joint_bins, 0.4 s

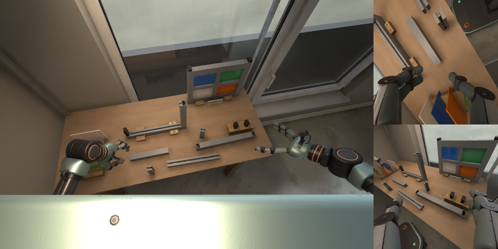R joints -37 61 103 138 -30 -7, 404 -330 1062, 60 65 -48, 71 -70 -6, 126, tips 0 -75 146, 12 74 147, -12 74 147. L joints -22 23 114 26 -75 -18, 362 295 956, 26 -13 -96, -86 43 -29, 50, tips 0 34 145, 12 -33 147, -12 -33 147. Torso joints 940. Base. Head 0 61. Camera 116 2 1684, 49 0 -87, 0 -100 0

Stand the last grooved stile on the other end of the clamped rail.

127 129 130 129 130 128 255 128 128 128 128 128 128 128 128 128 147 121 101 156 123 145 101 128 128 128 128 128 128 128 128 128 128 128 128 128 128 128
